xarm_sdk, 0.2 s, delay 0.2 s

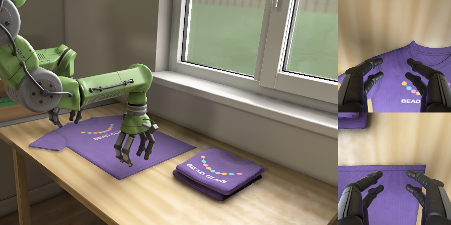R 391 -202 39, 0 0 -100, -100 0 0, 51, tips 18 -33 147, 18 33 146, -18 33 146, -18 -34 147. L 391 206 38, -1 0 -100, 100 0 -1, 52, tips 18 34 146, 18 -34 147, -18 -34 147, -18 34 147. Base. Camera -237 -892 513, 71 63 -32, 68 -73 7
right.set_servo_cartesian([390.9, -202.1, 39.0, 179.9, 0.1, -89.9])
right.set_gripper_position(344)
right.move_thumb(18.4, -33.5, 146.6)
right.move_index(18.4, 33.5, 146.3)
right.move_middle(-18.4, 33.5, 146.3)
right.move_ring(-18.4, -33.9, 146.5)
left.set_servo_cartesian([391.0, 205.9, 37.5, -179.6, 0.1, 89.7])
left.set_gripper_position(349)
left.move_thumb(18.4, 34.0, 146.3)
left.move_index(18.4, -33.8, 146.6)
left.move_middle(-18.4, -33.8, 146.6)
left.move_ring(-18.4, 33.8, 146.6)
base.move(0.0, 0.0, 0.0)

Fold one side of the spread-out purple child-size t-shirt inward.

right.set_servo_cartesian([390.4, -203.0, 24.2, 180.0, 0.1, -89.9])
right.move_thumb(18.4, -33.7, 146.6)
right.move_index(18.4, 33.6, 146.6)
right.move_middle(-18.4, 33.6, 146.6)
right.move_ring(-18.4, -33.6, 146.6)
left.set_servo_cartesian([392.6, 206.3, 22.6, -179.7, 0.1, 89.7])
left.set_gripper_position(352)
left.move_thumb(18.4, 34.2, 146.4)
left.move_index(18.4, -34.3, 146.7)
left.move_middle(-18.4, -34.3, 146.7)
left.move_ring(-18.4, 34.3, 146.7)
